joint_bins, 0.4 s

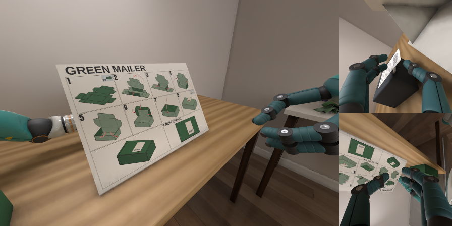R joints 61 83 -65 122 -54 31 24, 397 -126 172, 14 80 -58, -98 5 -17, 26, tips 0 -22 146, 12 21 147, -12 21 147. L joints 53 61 -78 68 -133 -42 -122, 620 268 80, 73 -68 -3, -35 -34 -87, 34, tips 0 26 146, 12 -25 146, -12 -25 146. Torso joints 480. Base. Head 8 23. Camera 200 13 271, 91 13 -39, 14 -99 0

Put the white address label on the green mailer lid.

128 128 128 128 128 128 128 53 128 128 128 128 128 128 128 128 128 132 122 127 122 127 131 130 68 128 128 128 128 128 128 128 128 128 128 128 128 128 128 128
